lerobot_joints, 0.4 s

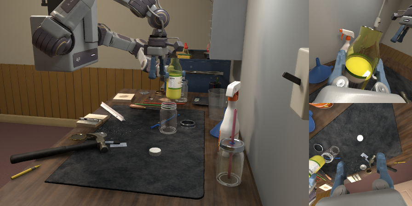R joints 147 -17 -24 96 -43 -49 -142, 422 -218 307, 0 0 -100, -26 -96 0, 72. L joints 69 46 79 111 -24 10 67, 459 21 263, 63 -78 0, -78 -63 0, 67. Torso joints 645. Base. Camera 570 -1164 483, -16 95 -28, 99 17 1
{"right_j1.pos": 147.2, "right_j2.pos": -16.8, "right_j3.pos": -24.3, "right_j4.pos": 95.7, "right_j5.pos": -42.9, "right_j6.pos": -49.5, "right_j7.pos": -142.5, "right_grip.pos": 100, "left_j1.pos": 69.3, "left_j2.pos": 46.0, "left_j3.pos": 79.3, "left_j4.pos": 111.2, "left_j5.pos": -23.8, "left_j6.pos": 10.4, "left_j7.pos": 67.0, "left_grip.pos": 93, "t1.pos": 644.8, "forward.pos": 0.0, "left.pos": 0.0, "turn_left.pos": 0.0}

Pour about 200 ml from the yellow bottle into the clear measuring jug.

{"right_j1.pos": 147.1, "right_j2.pos": -16.7, "right_j3.pos": -24.3, "right_j4.pos": 95.6, "right_j5.pos": -42.9, "right_j6.pos": -49.5, "right_j7.pos": -142.4, "right_grip.pos": 100, "left_j1.pos": 71.4, "left_j2.pos": 44.3, "left_j3.pos": 81.7, "left_j4.pos": 95.8, "left_j5.pos": -22.8, "left_j6.pos": 9.4, "left_j7.pos": 74.5, "left_grip.pos": 80, "t1.pos": 644.9, "forward.pos": -0.1, "left.pos": 0.2, "turn_left.pos": 0.0}
